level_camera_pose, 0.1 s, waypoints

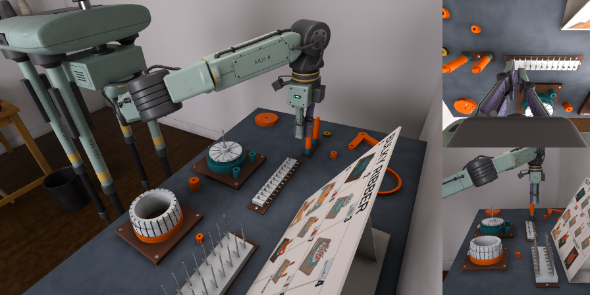R 177 383 615, -1 100 1, -60 0 -80, 6. Base. Camera 516, -6 55 83, 99 11 0
R544596404499600501440500420006 B500500500

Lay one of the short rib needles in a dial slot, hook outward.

R542608407500600500443500418008 B501500501
